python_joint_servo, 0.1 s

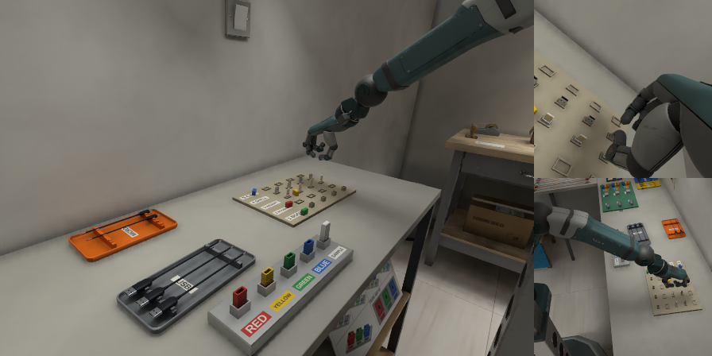R joints 97 32 94 14 0, -1 -643 86, -1 -5 -100, -12 -99 5, 4, tips 18 33 106, 18 61 108, 7 43 74. Torso joints 517. Base. Camera 726 -226 328, -72 -60 -35, -65 76 5
arm.servo_j([1.688, 0.566, 1.633, 0.248, -0.002])
arm.gripper.move(0.004)
arm.move_thumb(0.018, 0.033, 0.106)
arm.move_index(0.018, 0.061, 0.108)
arm.move_middle(0.007, 0.043, 0.074)
torso.move(0.517)
base.move(0.000, 0.000, 0.000)

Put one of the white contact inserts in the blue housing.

arm.move_middle(0.006, 0.044, 0.074)
base.move(-0.021, 0.000, -0.003)
